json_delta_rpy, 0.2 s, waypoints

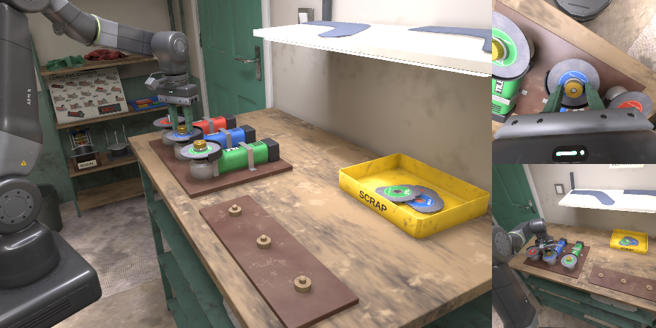R 547 19 119, 0 0 -100, -25 97 0, 41. Base. Camera -54 -884 474, 62 67 -42, 71 -70 -7

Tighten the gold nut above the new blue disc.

{"arm": {"position": {"x": 0.1, "y": 0.0, "z": 0.3}, "rotation": {"roll": 0.0, "pitch": 0.1, "yaw": 29.0}}, "base": {"forward": 0.0, "left": -0.1, "turn_left": 0.0}}
